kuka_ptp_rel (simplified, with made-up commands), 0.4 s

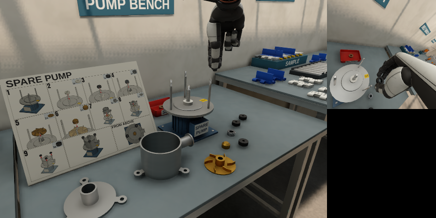R joints -21 6 114 -63 74 82, 563 52 270, -1 -1 -100, 48 -88 0, 23, tips 22 44 176, 33 88 178, 8 90 178, -14 61 80, -31 59 72. Torso joints 542. Base. Camera 215 708 426, 61 -68 -41, -75 -66 -1

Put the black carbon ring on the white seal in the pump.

PTP_REL {A1 -1.12, A2 12.19, A3 -13.89, A4 -0.29, A5 3.82, A6 -0.53}
GRIP(8.9)
